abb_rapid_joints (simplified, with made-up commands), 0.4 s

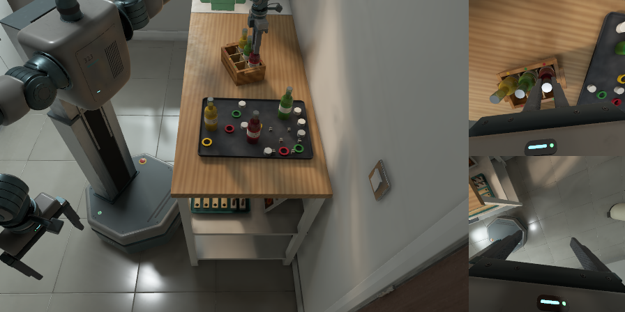R joints 5 102 6 113 105 -95 24, 414 -550 1151, 0 0 -100, 0 -100 0, 128. L joints 99 89 -98 107 -90 90 60, 440 598 1022, 0 0 -100, 68 -73 0, 24. Torso joints 762. Base. Camera 903 -629 1941, -24 54 -80, 89 45 4
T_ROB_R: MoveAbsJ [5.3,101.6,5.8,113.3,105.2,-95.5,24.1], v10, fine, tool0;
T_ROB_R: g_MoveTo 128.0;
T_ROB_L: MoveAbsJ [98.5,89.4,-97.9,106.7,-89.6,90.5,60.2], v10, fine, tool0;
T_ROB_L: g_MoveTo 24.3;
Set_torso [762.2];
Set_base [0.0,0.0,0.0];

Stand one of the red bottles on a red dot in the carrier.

T_ROB_L: MoveAbsJ [98.3,89.4,-98.0,106.7,-89.7,90.2,60.2], v10, fine, tool0;
T_ROB_L: g_MoveTo 36.2;
